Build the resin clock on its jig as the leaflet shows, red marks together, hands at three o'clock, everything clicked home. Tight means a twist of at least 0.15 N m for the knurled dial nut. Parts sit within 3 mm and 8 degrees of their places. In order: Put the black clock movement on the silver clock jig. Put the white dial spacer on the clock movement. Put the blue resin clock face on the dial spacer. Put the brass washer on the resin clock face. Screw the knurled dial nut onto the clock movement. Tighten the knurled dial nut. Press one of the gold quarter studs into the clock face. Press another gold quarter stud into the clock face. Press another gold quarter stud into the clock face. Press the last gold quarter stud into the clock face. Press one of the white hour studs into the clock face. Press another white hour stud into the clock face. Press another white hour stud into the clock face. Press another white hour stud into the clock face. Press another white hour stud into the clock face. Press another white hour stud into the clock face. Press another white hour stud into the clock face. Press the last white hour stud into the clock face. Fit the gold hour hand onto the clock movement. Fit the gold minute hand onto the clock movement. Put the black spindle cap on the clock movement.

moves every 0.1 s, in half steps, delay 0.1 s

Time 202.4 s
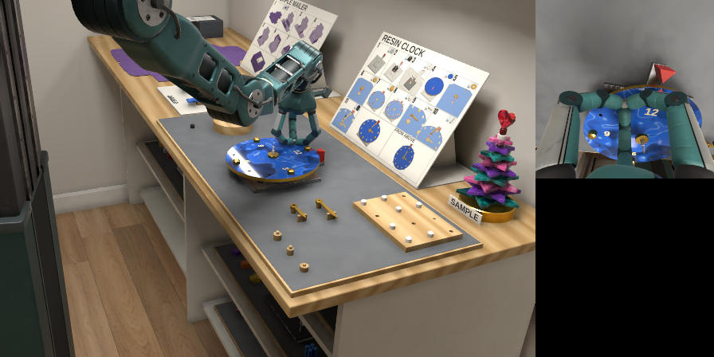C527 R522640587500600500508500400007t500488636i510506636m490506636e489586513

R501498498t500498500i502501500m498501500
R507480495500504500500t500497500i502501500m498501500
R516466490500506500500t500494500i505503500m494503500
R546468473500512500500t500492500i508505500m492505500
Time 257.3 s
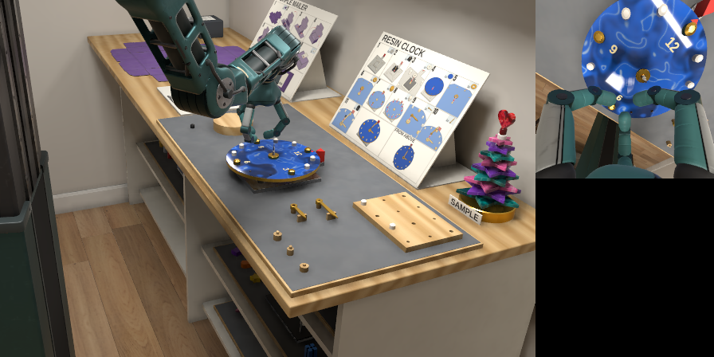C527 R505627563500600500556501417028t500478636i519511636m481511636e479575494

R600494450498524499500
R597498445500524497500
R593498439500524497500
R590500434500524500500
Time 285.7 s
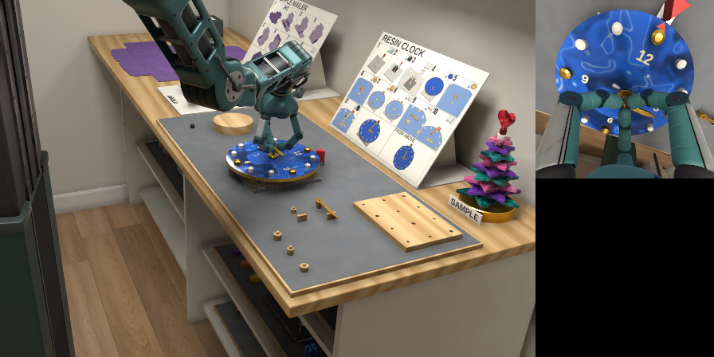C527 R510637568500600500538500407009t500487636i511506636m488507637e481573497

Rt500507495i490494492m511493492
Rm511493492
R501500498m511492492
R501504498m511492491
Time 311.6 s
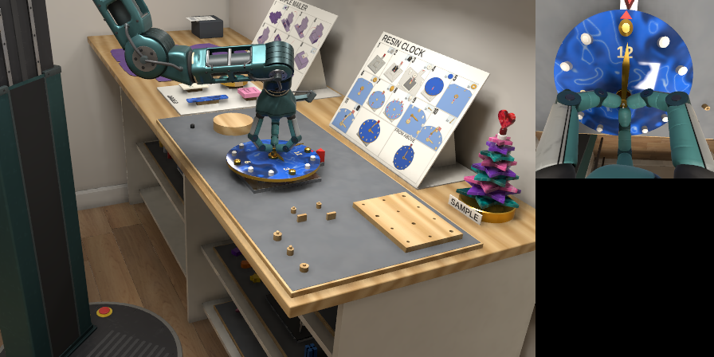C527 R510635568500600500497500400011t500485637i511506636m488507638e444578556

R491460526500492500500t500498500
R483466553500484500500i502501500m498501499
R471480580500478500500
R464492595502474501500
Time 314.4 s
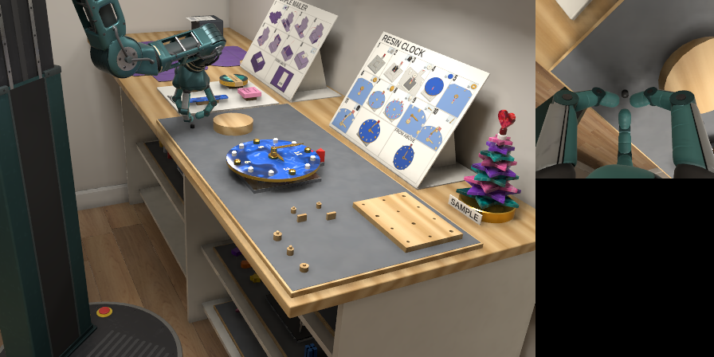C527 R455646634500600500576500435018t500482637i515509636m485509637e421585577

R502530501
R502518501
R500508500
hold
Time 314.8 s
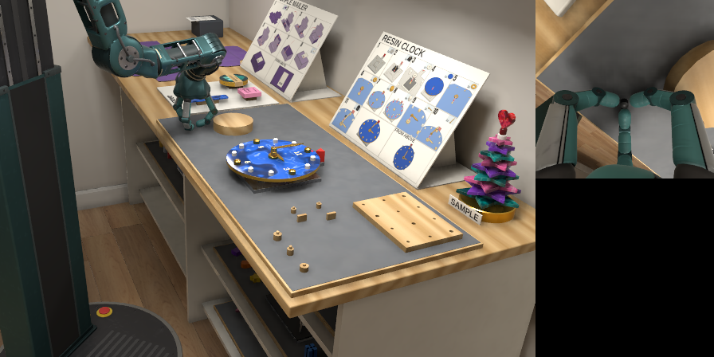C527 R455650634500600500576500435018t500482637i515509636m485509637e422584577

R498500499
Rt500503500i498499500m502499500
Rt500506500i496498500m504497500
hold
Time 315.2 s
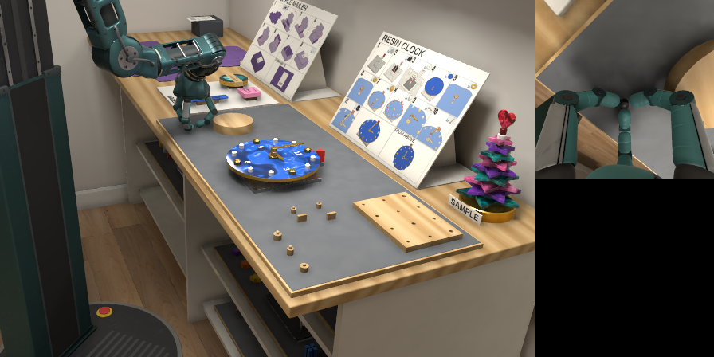C527 R455650634500600500576500435014t500485637i514508636m486508637e421584577

Rt500505500i496498500m504497500
Rt500502500i496498500m502499500
Rt500503497i495497496m505497496
Rt500507493i490494491m511494490
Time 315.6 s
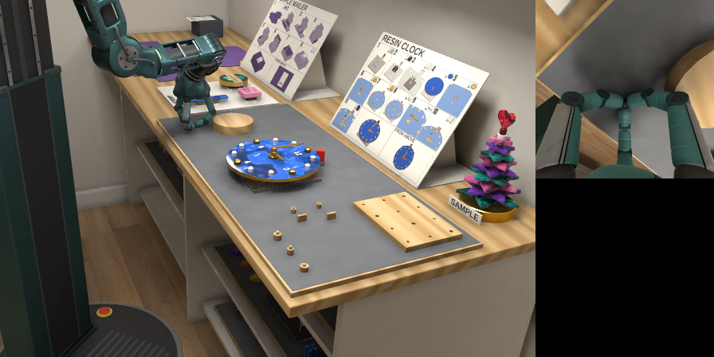C527 R455650634500600500576500435009t500488637i511506637m489507637e421584577

Rt500511491i486492487m515491487
R500496500t500510493i487492489
R500480500m514492489
R500462500
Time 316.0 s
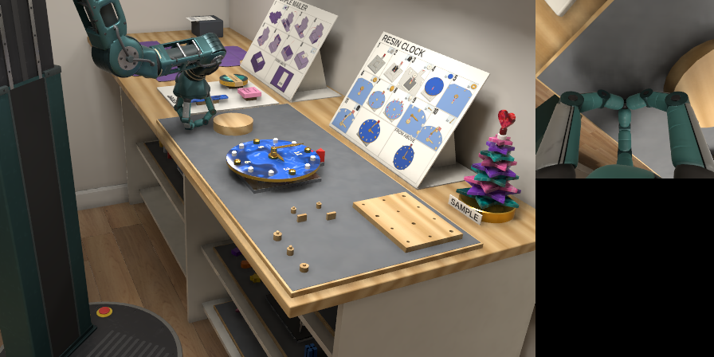C527 R455648634500600500576500435007t500489636i510506635m490506635e421584577

R500452500
R503448497500502500500
R516438493500510500500
R533432485500520500500
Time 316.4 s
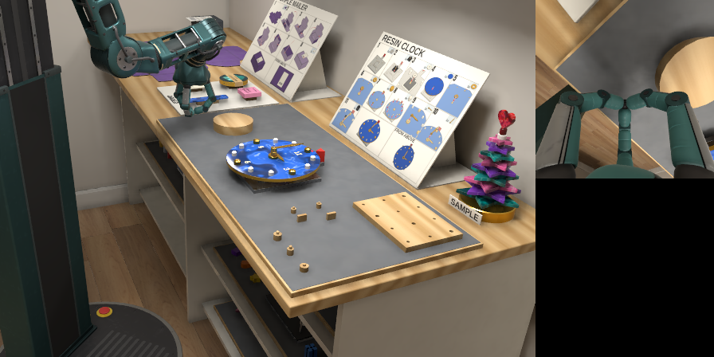C527 R456639634501600500575500434007t500489636i510506635m490506635e421585577

R557440471499526502500
R574454457499528502500
R584470447500528500500
R585480440500528500500
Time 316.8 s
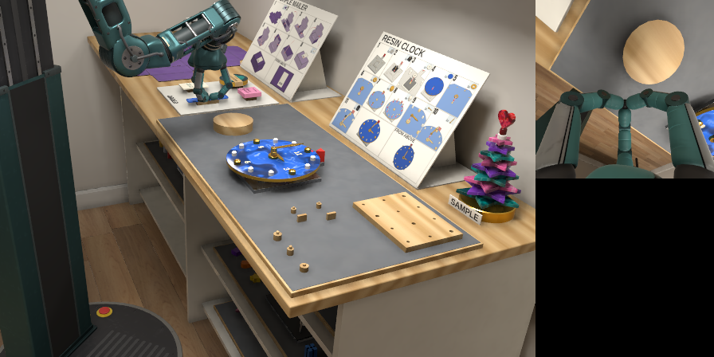C527 R471626625500600501559500419007t500489636i510506635m490506635e427583576

R580490434500528500500
R577494428498528499500
R572498424498528499500
R569498422498528499500
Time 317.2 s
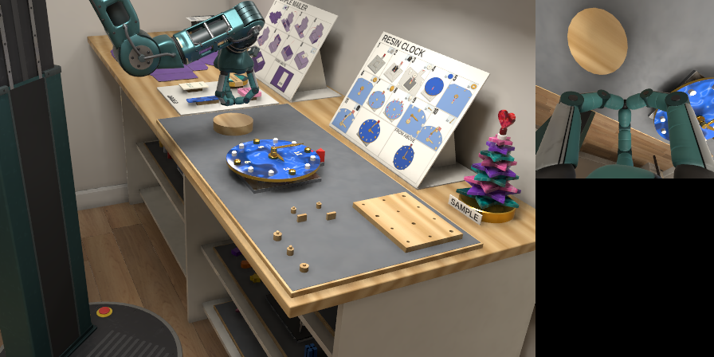C527 R488625610500600501541501409007t500489636i510506635m490506635e435581571

R563500417498528499500
R561500413498526499500
R553500409500526500500
R547500407500526500500
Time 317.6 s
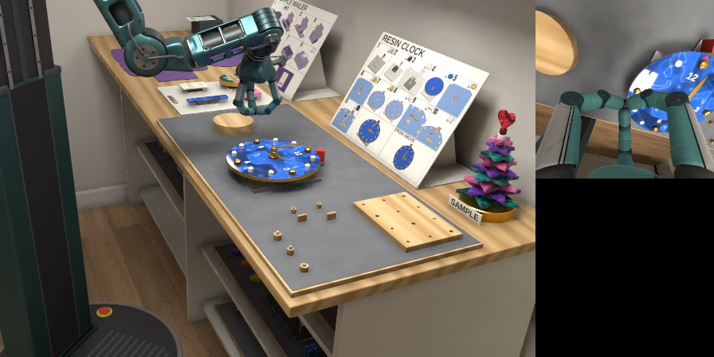C527 R499625594500600500524500403007t500489636i510506635m490506635e439580567

R541502405498526499500
R537504407498524499500
R529510420498522499500
R519518438498518499500
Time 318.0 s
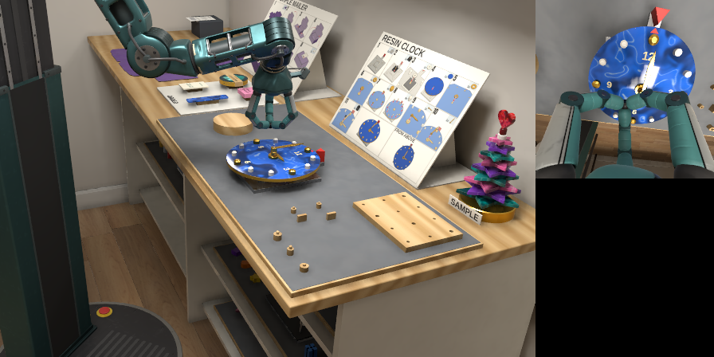C527 R509626572500600501503501400007t500489636i510506635m490506635e444578558

R509522466
R503520490
R500512500
R499504502
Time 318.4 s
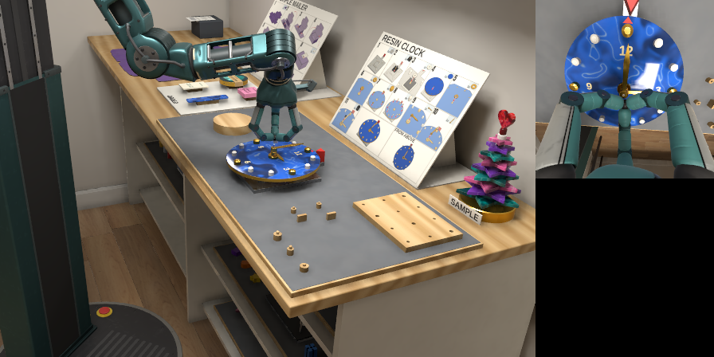C527 R510630568500600500499500400007t500489636i510506635m490506635e444578556

hold
R500500500500502500500
hold
hold
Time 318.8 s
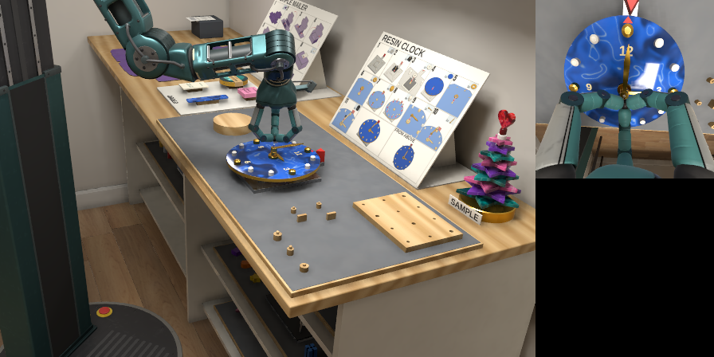C527 R510630568500600500499500400007t500489636i510506635m490506635e444578556

hold
R499512502
R499522502
R499518502
hold
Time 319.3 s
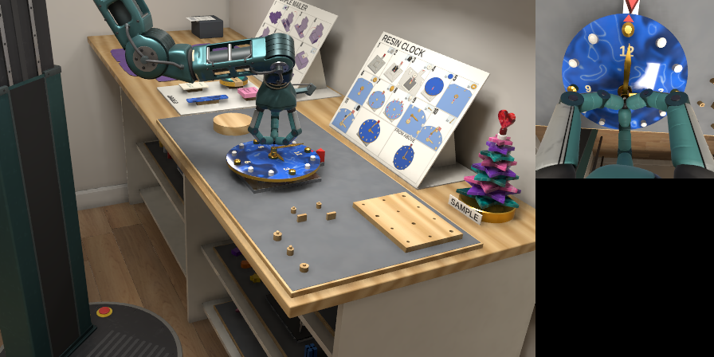C527 R510633568500600500499500400007t500489636i510506635m490506635e444578557

hold
R500500500
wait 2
R500502500
R500508500m513492490
R500514500
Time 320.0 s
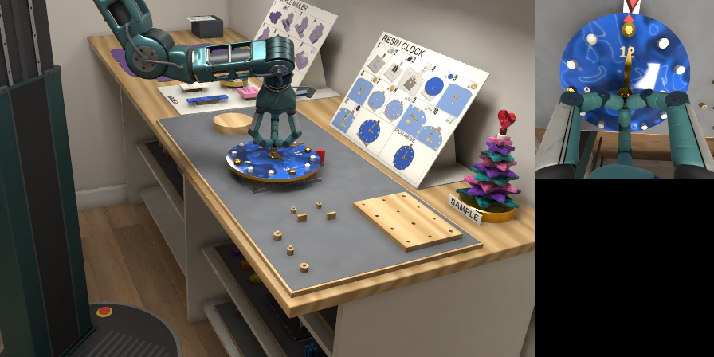C527 R510633568500600500499500400007t500489636i510506635m490506635e444578557

R500518500
R500522500
R500522500
hold
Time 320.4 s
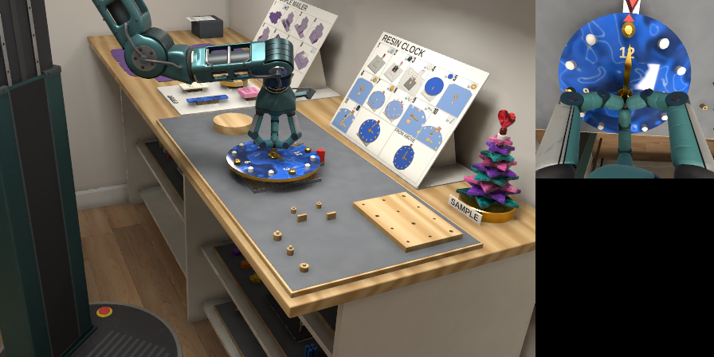C527 R510634568501600500499500400007t500489635i510506635m489506635e444578557

R499510502
R499502502
R499496502
R499490502m514492489
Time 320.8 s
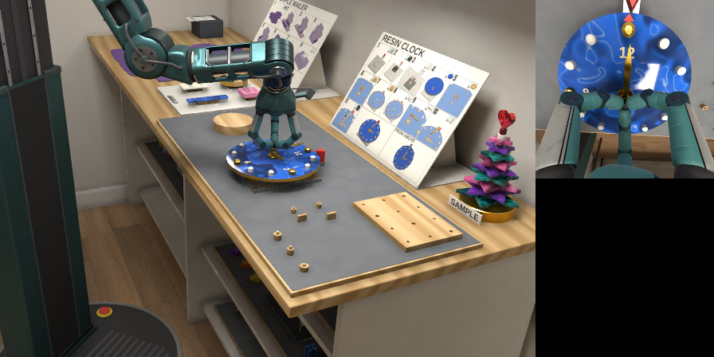C527 R510634568500600500499500400007t500489635i510506635m489506635e444578557

R499490502
R500492500
hold
hold
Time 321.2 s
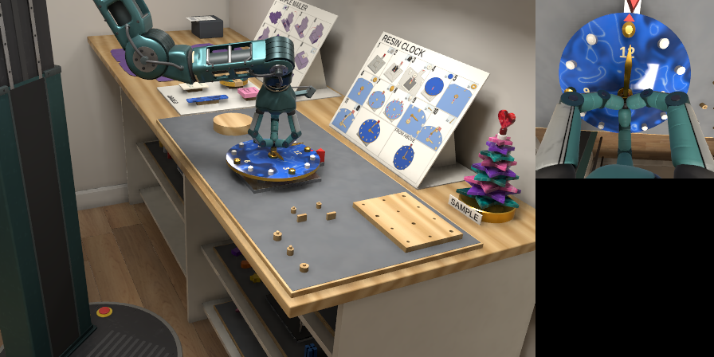C527 R510633569500600500499500400007t500489636i510506636m490506636e444578557

hold
R498498499500504500500
R497498497500508500500
R497500497
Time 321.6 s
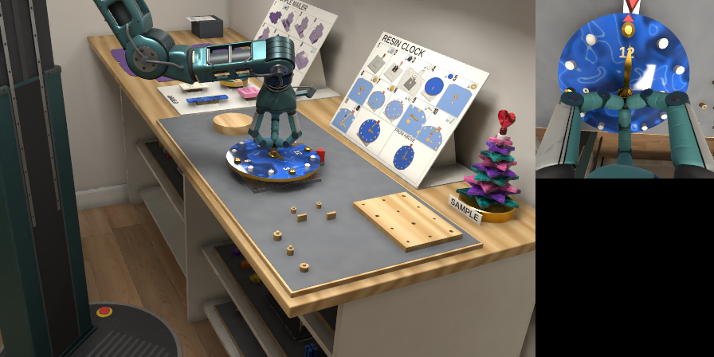C527 R510633568500600500497500400007t500489636i510506636m490506636e443578557

R498502499
hold
Ri486492488
hold
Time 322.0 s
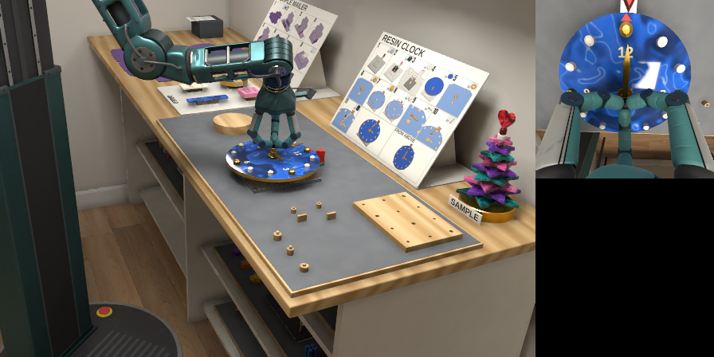C527 R510634568500600500495500400007t500489636i510506636m490506636e443578557

R500498500
hold
R500494500
R499492502
R499492502500504500500
R497496500500506500500
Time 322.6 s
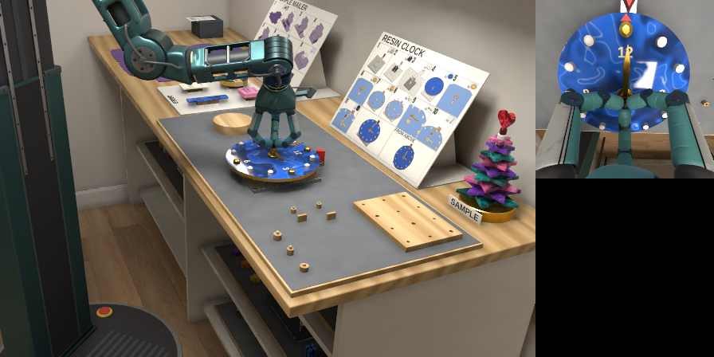C527 R509633568500600500495500400007t500489636i510506636m490506636e443578557

R498496499500506500500
R500496500500506500500
hold
R499498502
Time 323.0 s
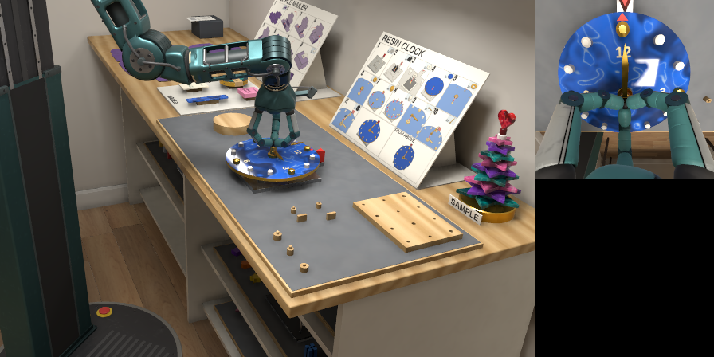C527 R509633568500600500490500400007t500489636i510506636m490506636e442579557

R500500500
R500504500
hold
hold
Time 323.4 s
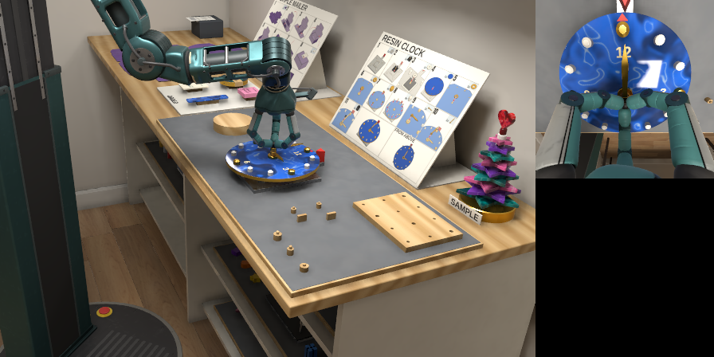C527 R509634568500600500490500400007t500489636i510506636m490506636e442579557

hold
R498498499t500505497i492496494m507496495
Rt500500501i499500500m501500500
Rt500499500i501500500m499500500
Rt500498499i502501500m499501500
Rt500498499i502501500m498501500
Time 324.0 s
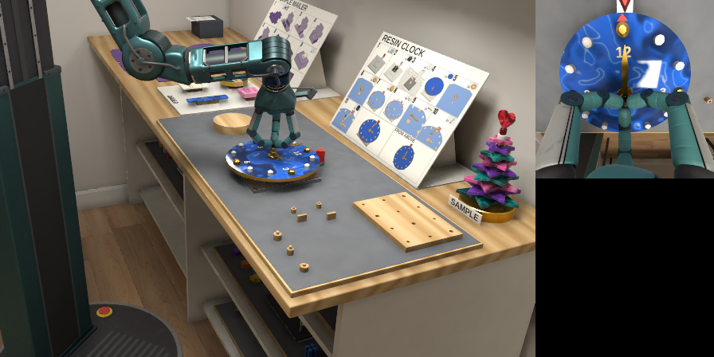C527 R509633568500600500490500400009t500488637i512507636m489507636e442579557

Rt500497499i502501499m498501499
Rt500491500i507504500m493504500
Rt500486500i512507500m488507500
Rt500483502i515509503m485509503
Rt500485507i516509509m484509509
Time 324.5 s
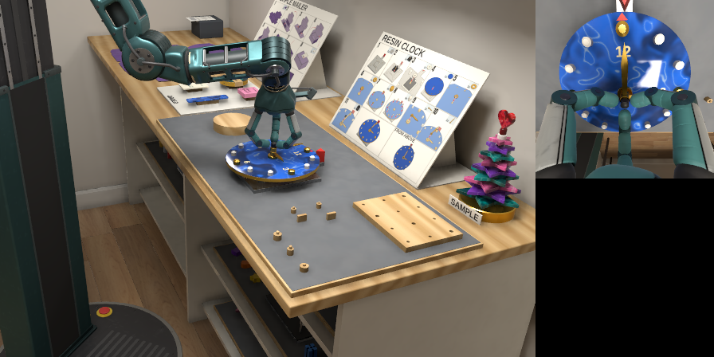C527 R509633568500600500490500400025t500479636i518510636m483510636e442579557

Rt500490507
hold
Rt500498502
hold
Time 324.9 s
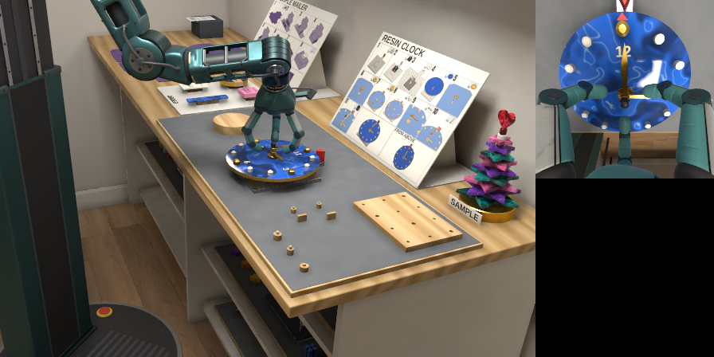C527 R509633568500600500490500400059t500463643i533519645m467519645e442579557

hold
hold
hold
Rt500499501
R500488500
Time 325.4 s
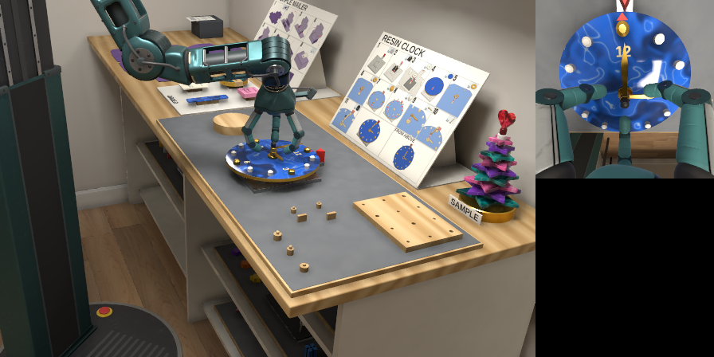C527 R509633568500600500490500400059t500463644i533519645m467519645e442579557

R500464500
R493444499
R478432498
R456438497
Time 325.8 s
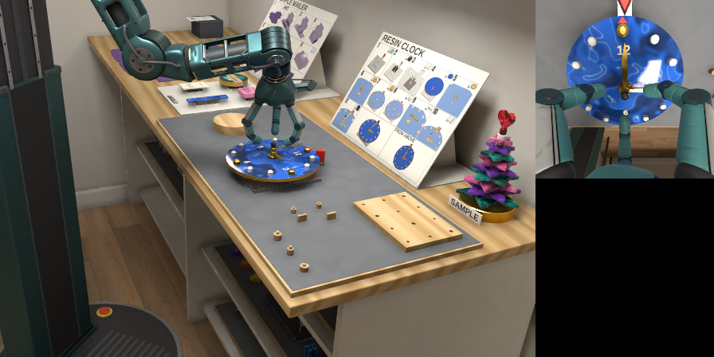C527 R508625568500600500490500400060t500462645i533519645m467519645e441579557

R437454495
R431474496500502500500
R438488496503504497500
R457496496503504497500
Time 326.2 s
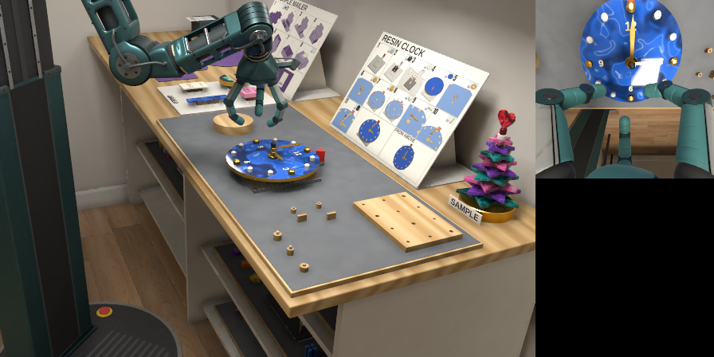C527 R496616567502600500489500401060t500462645i533519645m467519645e431584557

R480500499
hold
hold
hold
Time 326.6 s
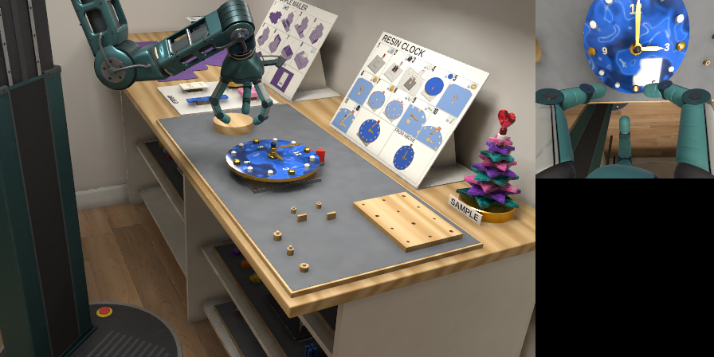C527 R492616567503600501488502401060t500462645i533519645m467519645e428584557

hold
R492500516500494500500
R481500536500486500500
R473500553500480500500
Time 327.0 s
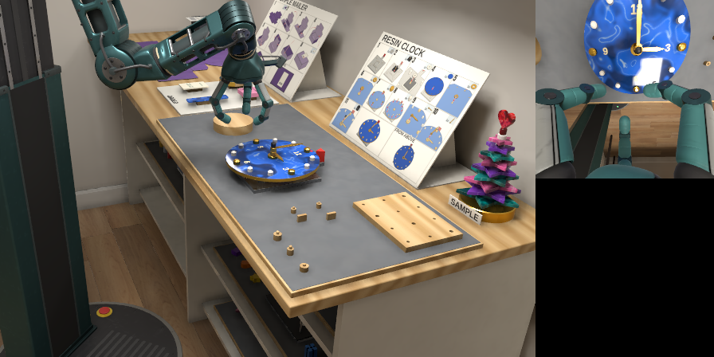C527 R491616569503600501491501400060t500462645i533519645m467519645e427585558

R468500562500478500500
R468500564500476500500
R468500562500478500500
R473500553500480500500
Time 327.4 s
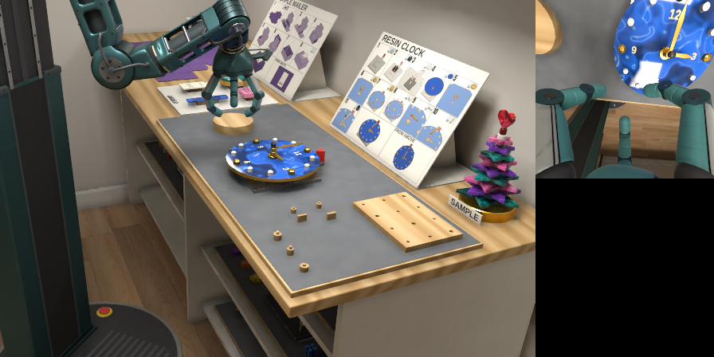C527 R484616582503600501508501400060t500462645i533519645m467519645e423586562

R478500539502486501500
R491500521502492501500
R498500506
hold
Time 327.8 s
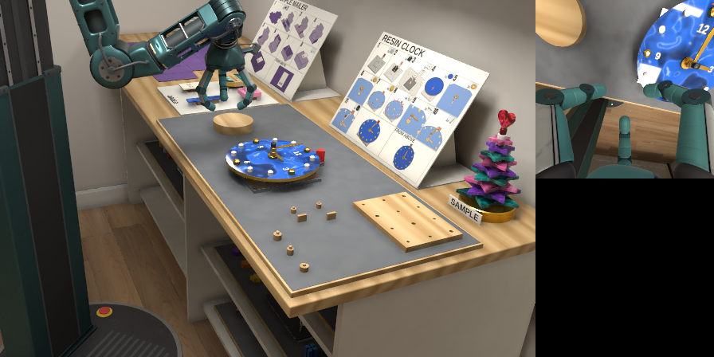C527 R480616589502600501516501401060t500462645i533519645m467519645e423586563

hold
hold
hold
hold
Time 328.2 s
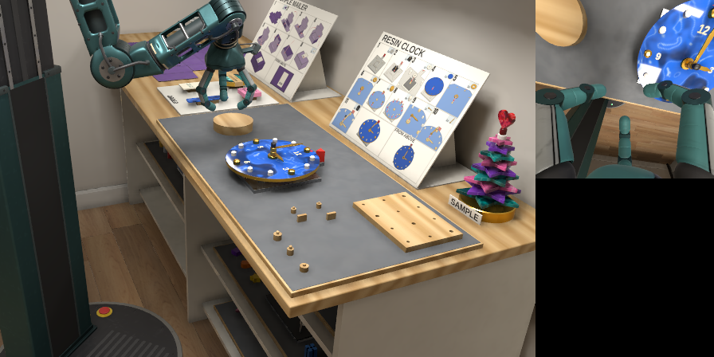C527 R480616589502600501516501401060t500462645i533519645m467519645e423586563

hold
hold
hold
hold
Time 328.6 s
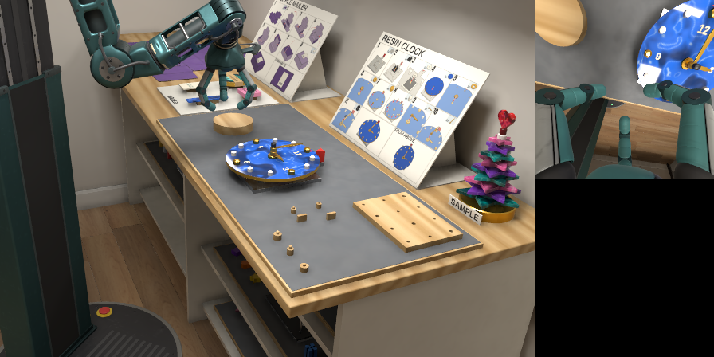C527 R480616589502600501516501401060t500462645i533519645m467519645e423586563

hold
hold
hold
hold
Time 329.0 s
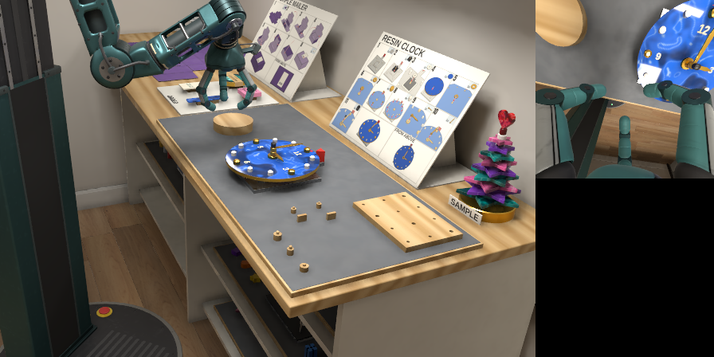C527 R480616589502600501516501401060t500462645i533519645m467519645e423586563

done
